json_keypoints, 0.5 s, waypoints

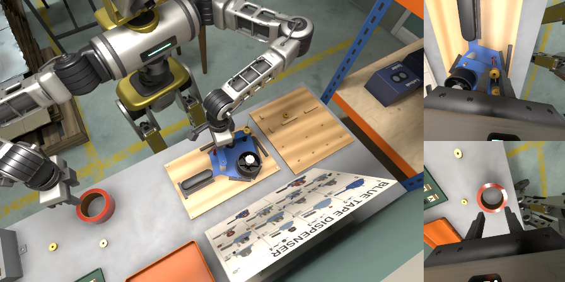R 264 -406 1005, 0 0 -100, -96 29 0, 44. L 364 10 941, -1 -2 -100, -94 33 0, 21. Base. Camera 653 -209 1659, -38 26 -89, 61 79 -3
{"right": {"points": [264.1, -405.4, 1124.6, 294.9, -414.8, 1004.7, 233.5, -396.3, 1004.6]}, "left": {"points": [364.2, 12.0, 1061.0, 344.2, 16.8, 941.0, 382.9, 3.4, 941.1]}, "base": [0.0, 0.0, 0.000]}

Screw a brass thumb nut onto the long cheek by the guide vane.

{"right": {"points": [263.5, -404.6, 1123.9, 295.0, -413.6, 1004.1, 233.5, -395.6, 1003.7]}, "left": {"points": [364.1, 11.8, 1061.4, 356.8, 26.7, 941.3, 369.8, -5.2, 941.5]}}
